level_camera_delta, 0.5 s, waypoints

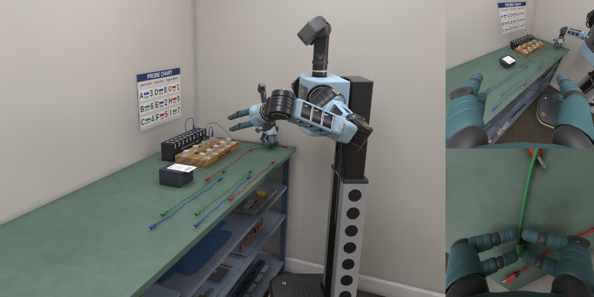R 270 677 2312, 1 100 0, -40 0 92, 5, tips 19 -11 107, 19 10 107, -19 10 107, -19 -10 107. L 92 293 1298, -31 41 86, 94 0 33, 112, tips 19 66 131, 19 -66 131, -19 -66 131, -19 66 131. Base. Camera 685, 0 28 96, 100 0 0

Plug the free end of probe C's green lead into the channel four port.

R499518500500501501502t500499502i500501502m500501502r500498502 L501500500500500500500t500500500 B500500500
